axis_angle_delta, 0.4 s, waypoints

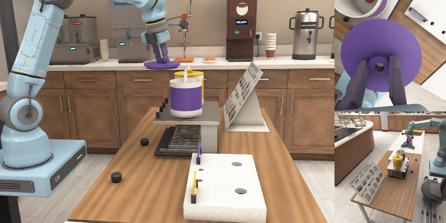R 535 83 369, 18 18 -97, 71 -71 0, 31. Base. Camera 693 -954 477, -14 95 -26, 99 14 -3

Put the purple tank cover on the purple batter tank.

position: 6.9 11.5 0.0; rotation: 0.06 0.01 1.00 2.9; gripper: 0.1
base: 0.0 0.0 0.0
